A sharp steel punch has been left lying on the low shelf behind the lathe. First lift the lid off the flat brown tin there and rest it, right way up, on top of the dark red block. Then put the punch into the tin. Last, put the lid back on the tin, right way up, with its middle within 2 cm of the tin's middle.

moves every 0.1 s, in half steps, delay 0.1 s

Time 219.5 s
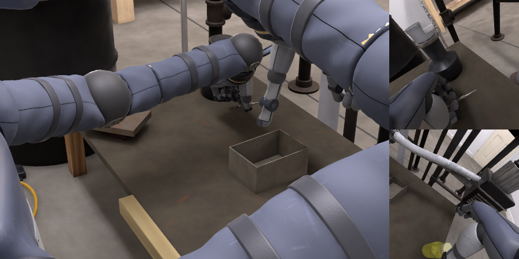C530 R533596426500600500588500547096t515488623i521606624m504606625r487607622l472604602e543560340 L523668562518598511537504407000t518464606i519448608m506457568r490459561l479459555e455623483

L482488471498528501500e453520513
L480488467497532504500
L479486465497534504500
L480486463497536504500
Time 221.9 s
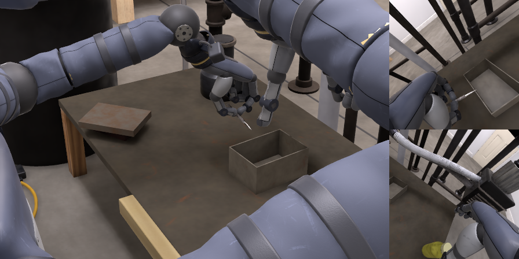C530 R533596426500600500588500547096t515488623i521606624m504606625r487607622l472604602e542560340 L519652521502600493409499458000t518464606i519448608m506457568r490459561l479459555e419622493

L522506467502534508500
L520506468502534508500
L520508468503534507500
L522506467503532507500
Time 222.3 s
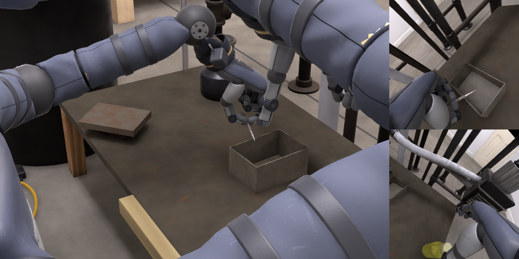C530 R533596426500600500588500547096t515488623i521606624m504606625r487607622l472604602e542560340 L524653513493600495401493485000t518464606i519448608m506457568r490459561l479459555e428623492

L522508467502532510500
L521506470502530508500
L519506474503528505500
L512506479503520505500
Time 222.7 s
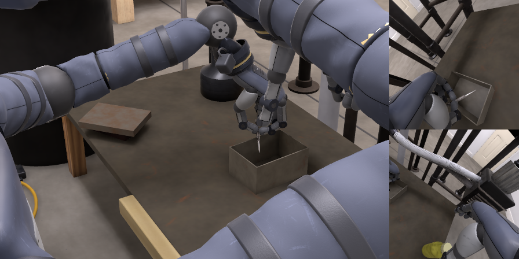C530 R533596426500600500588500547096t515488623i521606624m504606625r487607622l472604602e542560340 L529654507486599499401486509000t518464606i519448608m506457568r490459561l479459555e437623490

L507504486502514504500
L503502492
L500500496500502500500
hold
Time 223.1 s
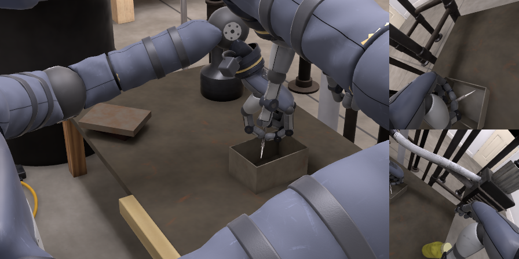C530 R533596426500600500588500547096t515488623i521606624m504606625r487607622l472604602e542560340 L530655505484599502403484517000t518464606i519448608m506457568r490459561l479459555e439623490

L497500499
hold
hold
L499516498
L501534497
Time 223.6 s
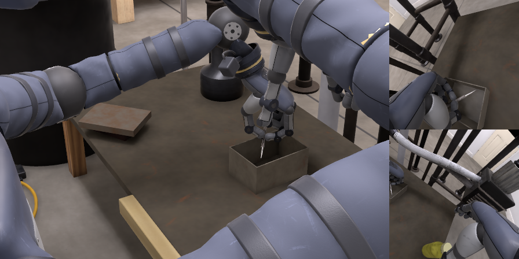C530 R533596426500600500588500547096t515488623i521606624m504606625r487607622l472604602e542560340 L530656505484599502403484517000t518464606i519448608m506457568r490459561l479459555e439623490

L499544498
L497542499
L499542498
L499544498
